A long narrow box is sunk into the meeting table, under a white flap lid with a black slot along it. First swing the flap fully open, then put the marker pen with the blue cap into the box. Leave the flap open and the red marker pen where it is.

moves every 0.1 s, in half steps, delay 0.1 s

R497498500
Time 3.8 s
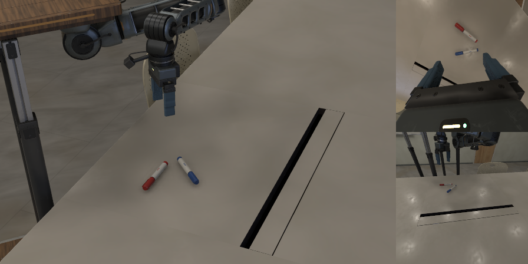C533 R467735646496600493465505593094e501693733

R504502495498496496500
R517508487497490490500
R536518474491480481500
R557530460487470471500
R570538452480462463500
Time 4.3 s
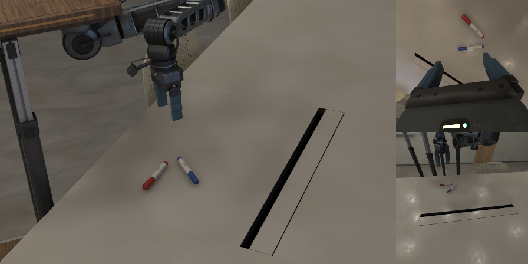C533 R473739642507599489455513588094e500692732

R576540446474460461500
R578540443470460463500
R582542441467460464500e508532469
R586544439466462468500e511548468
R586546436467468471500e510558465
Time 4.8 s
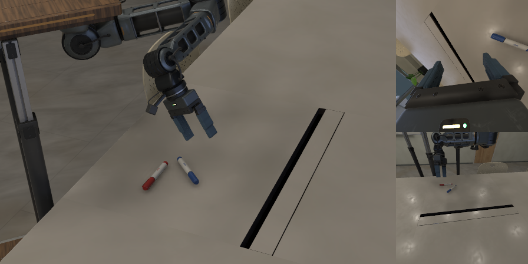C533 R495751627546586476437550559094e501695726

R589550436472472477500e506560457
R586552436478478486500
R583552437485484494500
R582556438492490501500
R580556442499494509500
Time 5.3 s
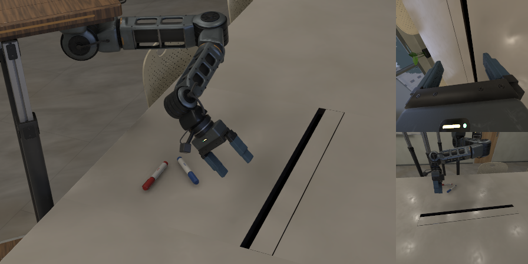C533 R519766609562573472435568533094e503710714

R578554443502498511500
R561542453503500510500
R540530469503498507500
R520514482
R506504495
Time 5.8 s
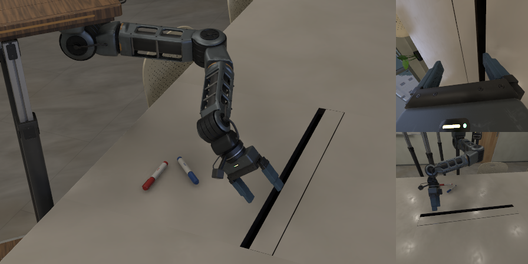C533 R535778597556579475428562533094e501718702

hold
hold
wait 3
R497492500
hold
hold
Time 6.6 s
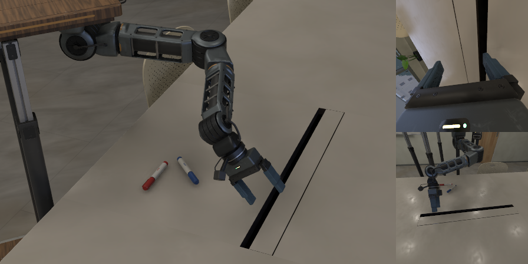C533 R536779597556579475428562533094e501719701

hold
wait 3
R514524495505500511500
R527550490509500521500
R528556488509500521500
R523548489507500517500
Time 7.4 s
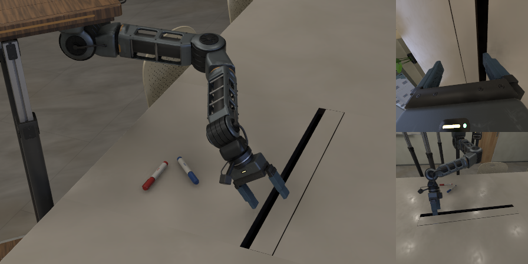C533 R539784596550584478424555535094e500721698

R516538492505500511500
R512528494
R508520496500500497500
R507512497497500493500
R508504496495500489500
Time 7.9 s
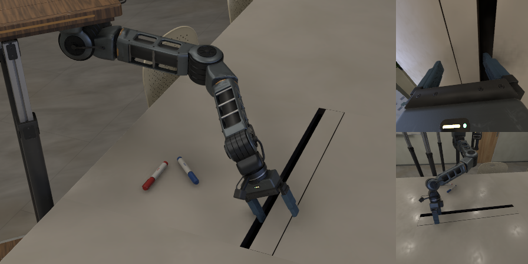C533 R544795593543588481420547537094e498727691

R510494497493500485500
R504482498490500480500
R497468500489500475500
R497454500487500471500
R501448498487500471500
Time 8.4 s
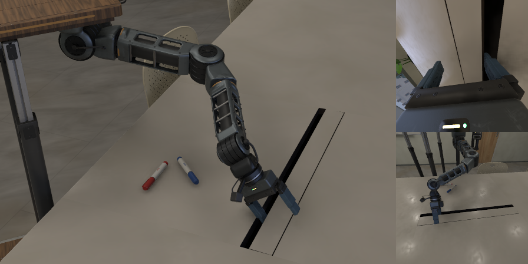C533 R545794593556579475428561533094e499727695

R508444496488500476500
R515448493491500481500
R521456491494500488500
R525462489
R529468487
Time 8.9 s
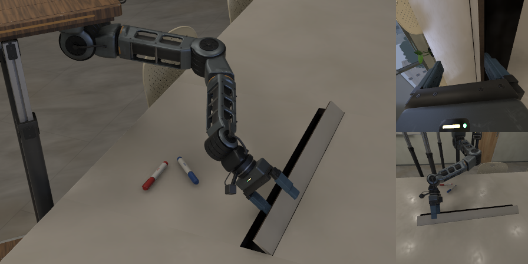C533 R547782592569565468441576527094e500724698

R532474486
R532482486
R531488488
R524492490
R519494494
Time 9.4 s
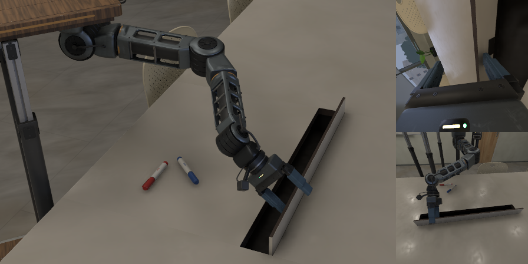C533 R555777588569565468441576527094e499721694

R512494497
hold
hold
hold
R510486497e498494499
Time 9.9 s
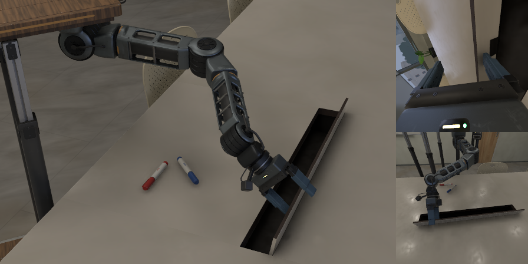C533 R556778587568566468440575528094e499721693

R510470497e498478499
R508452499e498464499
R508438499e500456500
R503438500e500454500
R497446500e500456500
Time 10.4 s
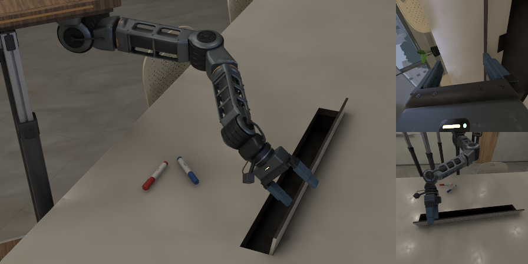C533 R558769587569565468441576527094e499714692

R499450502e500456500
R499452502e500456500
R497452500e500456500
R497456500e500460500
R497466500e498466499
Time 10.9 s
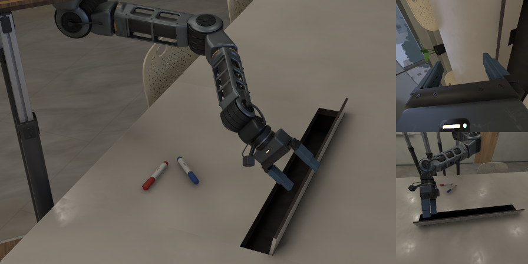C533 R558756587570564468441577527094e499701693

R497482500e498480499
hold
hold
hold
hold
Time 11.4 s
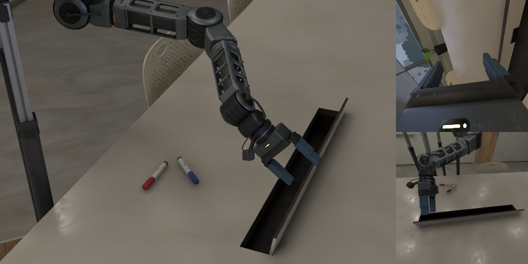C533 R558753587570564468441577527094e499697692

R486498512498496503500
R470506528493492507460
R449516550483484513460
R432524567478478516460
R419530577478476521500
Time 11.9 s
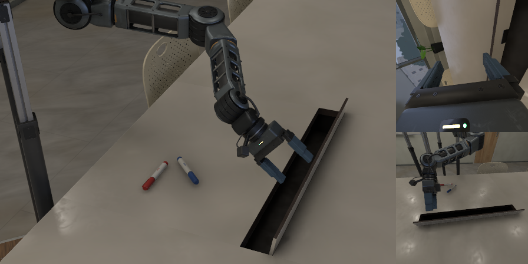C533 R552755593568566468436575518094e500699699

R415532579476474522460
R414532581476472522463
R413532583476472522500
R413534583476474522500
R412534580478476524500
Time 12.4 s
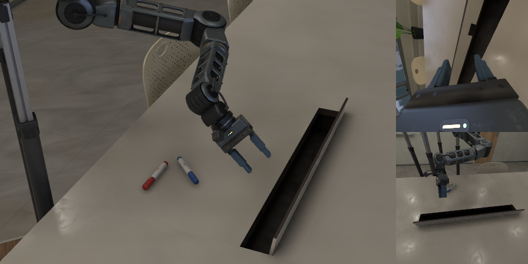C533 R530764614562572469422561485052e500713722

R411534579480480525500
R411534579480484525500e461564591
R411534579480488525500e454560598
R412534577478492526500e442556604
R409534577478498526500e429550614
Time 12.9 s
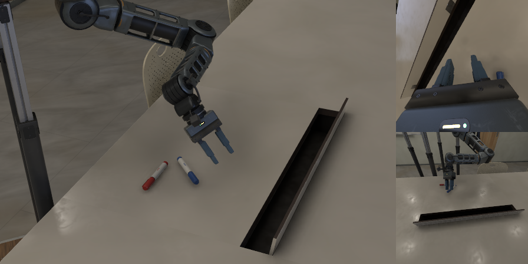C533 R506773636551578463416536460042e490731746

R409532575478504526500
R411532571478508526500
R419528567480508525500
R436520550484506518500
R458512531489504512500
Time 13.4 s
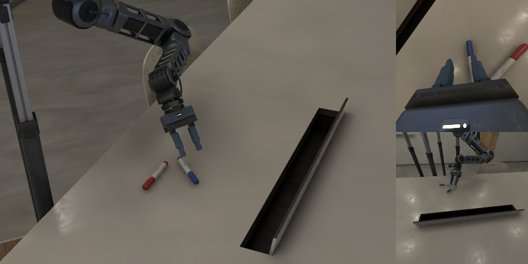C533 R483782656531578446410507458042e468741777

R479506515
hold
R498500499502502501500
hold
R500498500500500500500
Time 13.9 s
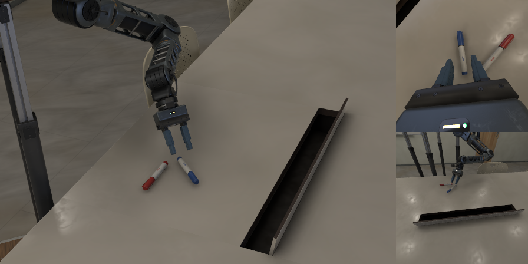C533 R478784660526577441408500460042e461741784

Re503494502
hold
hold
R498496499
hold
hold
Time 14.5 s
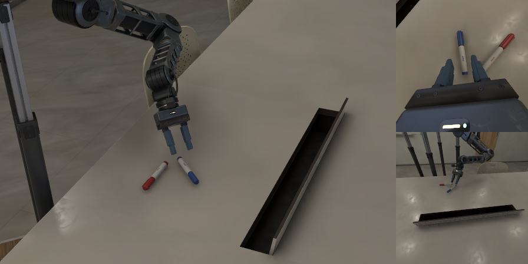C533 R478784660526577441408500460042e462740785

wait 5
R498500499
hold
hold
hold
R501508496500502500500
R500520493
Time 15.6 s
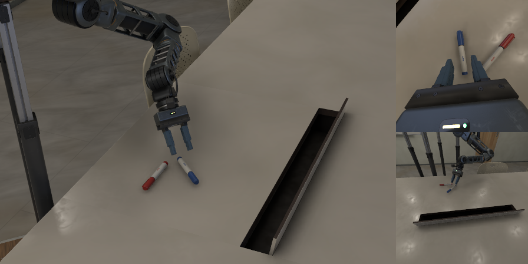C533 R478784660526577441408500460042e462740784

R500528493500502500500
R501532496
R501530496
R500526497500500500486
R498518499
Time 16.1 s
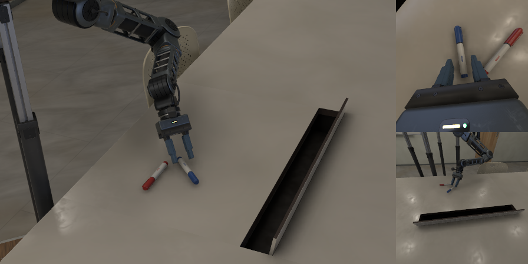C533 R478792658525577441408500461042e460743783

R498510499
R498504499
hold
R498500499501500498470
hold
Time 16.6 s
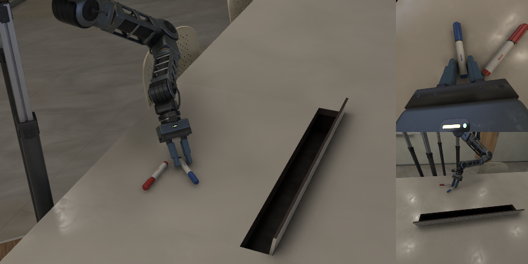C533 R478795658525576440408500461029e459744783

hold
hold
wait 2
R502492497
R506480495
R511458491500502500500e530474492
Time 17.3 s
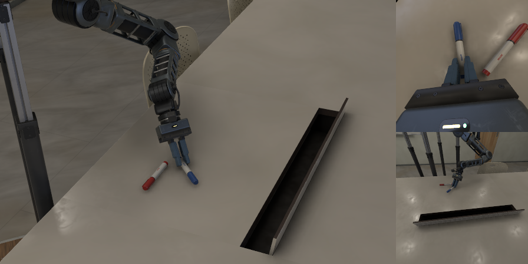C533 R478794658525577441408500461016e459745783

R521444485500504500500
R541446471502512497500
R562454456505522494500
R576464446503528492500
R585468441503532490500e586406443
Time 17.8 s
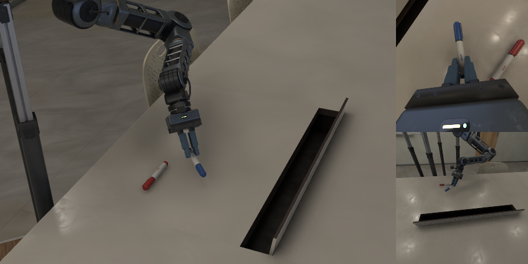C533 R488783652521577440405503470016e474733777

R591472435503534490500
R595476433501536488500
R597484434501536488500
R596488436499536487500
R597496434499536487500e531486414
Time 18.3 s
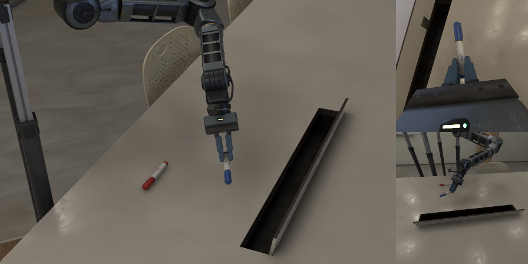C533 R513777634508577437401512502016e494708758

R597504434499536487500e518526414
R592512438499534487500e510548408
R583518444498532489500
R559516459499524492500
R535512476499514494500
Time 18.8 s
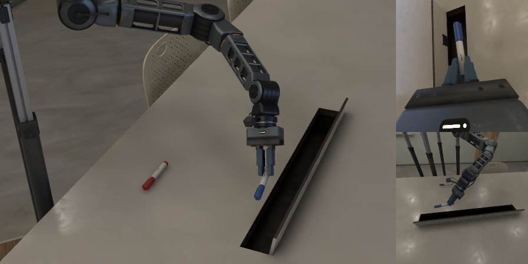C533 R539778617495576435409523534016e500713732

R516506492500506497500
hold
hold
hold
R497496500
hold
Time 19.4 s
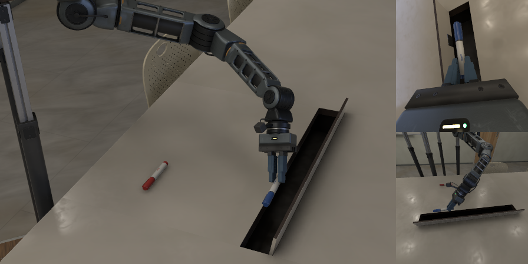C533 R544780613493576435412526540016e499716725

hold
R497496500
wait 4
R497496500
hold
hold
R498506499506500499500
R498522496512498497500
R497542490521496495500
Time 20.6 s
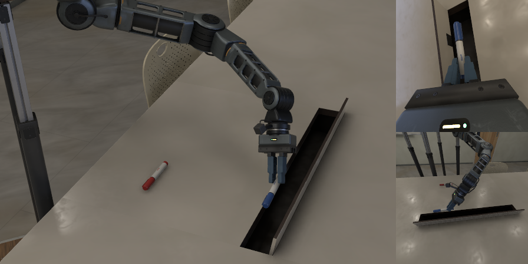C533 R544782613493578438412525540016e499716724

R499560487526494494500
R501568486532494494500
R501568488533494492500
R503560490531494491500
R505552494530494490500
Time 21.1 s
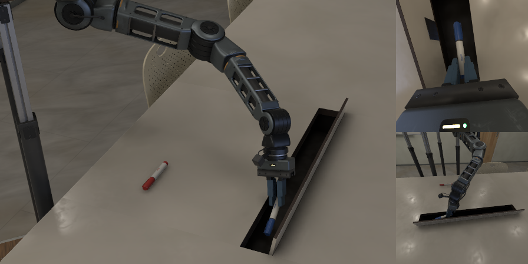C533 R544800610501592461411519542016e499714707

R505544496530494490500
R506538499530494490500
R504532501528494488500
R506524502525494489500
R503516502520496490500
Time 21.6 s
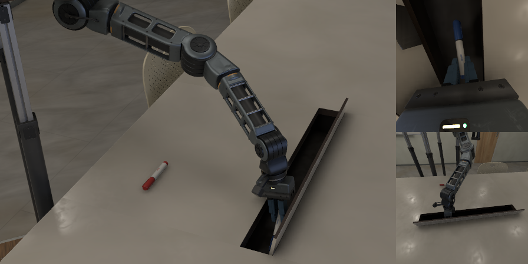C533 R546812609511599487410516542016e493716686

R500512503513498492500
hold
R496502502503500500500
hold
hold
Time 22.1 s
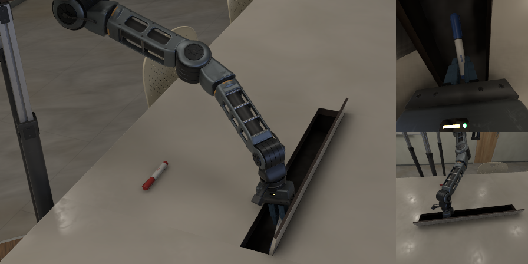C533 R547814610515599495410516542016e489717679

R496500499500500500510
R496500499500500500509
hold
hold
hold
hold
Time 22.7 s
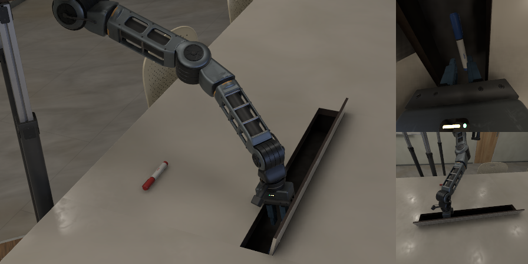C533 R546814609515599495410516541025e489718678

R498490503
R496478502
R493460503
R488442503
R488426506
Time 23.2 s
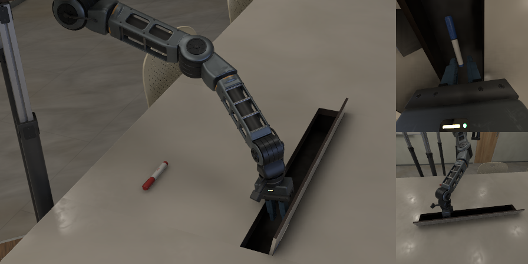C533 R546809610515599495410516542025e491714681

R486420505
R485416504500500497540
R485414504498500496540
R486412505494500491540
R488412503490500483540
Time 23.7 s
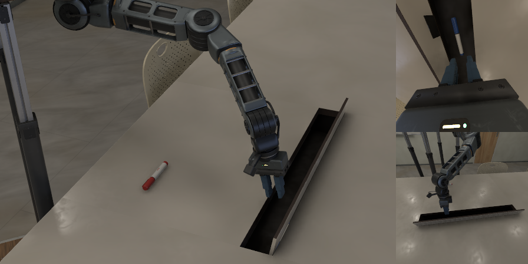C533 R542787611518598494411519541025e498698691

R490422503486502475540
R493436503485502469540
R494450501484500468540
R496458499484500471540
R494466501485500477500e501470523
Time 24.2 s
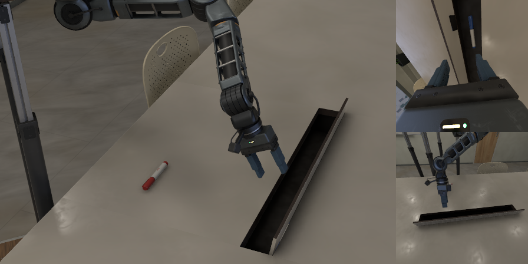C533 R541770611543588481420547537065e501680702

R496476502490500483500e499478514
R497486500494502491500
R498492499498500496500
hold
hold
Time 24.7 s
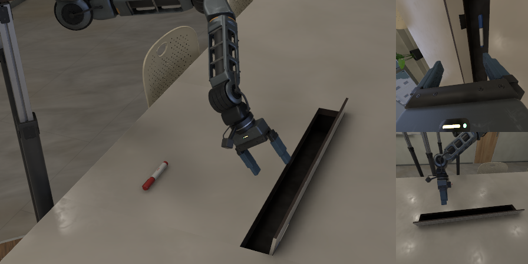C533 R540766611552582475426558534094e501675706

hold
hold
hold
hold
hold
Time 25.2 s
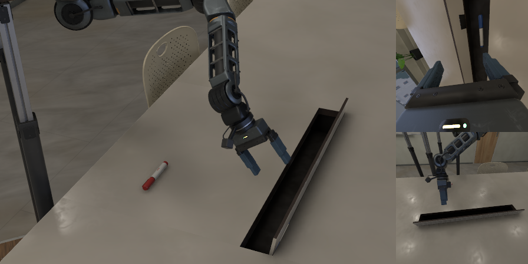C533 R540766611552582475426558534094e501675706

hold
hold
hold
hold
hold
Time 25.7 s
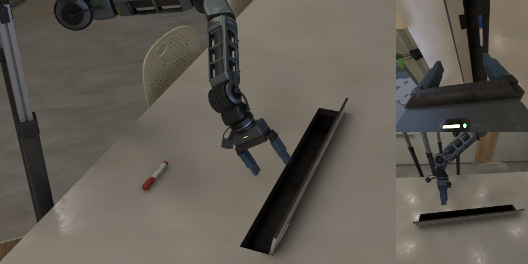C533 R540766611552582475426558534094e501675706

done
